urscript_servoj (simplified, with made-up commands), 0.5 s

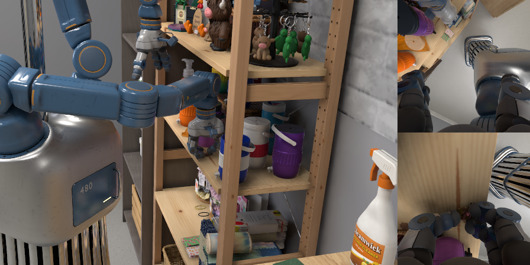R joints -21 104 73 67 -98 86 -130, 351 313 13, 2 5 -100, -75 -66 -5, 8, tips 0 -16 107, 16 17 109, -16 13 109. L joints 39 -36 24 144 -6 63 74, 188 247 261, 0 0 -100, 0 -100 0, 115, tips 0 72 116, 15 -71 117, -15 -71 117. Torso joints 285. Camera 971 -941 590, -43 83 -35, 88 47 5
right: servoj([-0.3608, 1.8199, 1.2775, 1.1764, -1.7152, 1.5052, -2.2739])
right: rq_move(236)
right: set_thumb([0.000, -0.016, 0.107])
right: set_index([0.016, 0.017, 0.109])
right: set_middle([-0.016, 0.013, 0.109])
left: servoj([0.6792, -0.6207, 0.4250, 2.5121, -0.1011, 1.0981, 1.2991])
left: rq_move(0)
left: set_thumb([0.000, 0.072, 0.116])
left: set_index([0.015, -0.071, 0.117])
left: set_middle([-0.015, -0.071, 0.117])
set_torso([0.285])

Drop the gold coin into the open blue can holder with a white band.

right: servoj([-0.3632, 1.7998, 1.2851, 1.1863, -1.7003, 1.5183, -2.2692])
right: rq_move(239)
right: set_index([0.015, 0.015, 0.108])
right: set_middle([-0.014, 0.013, 0.109])
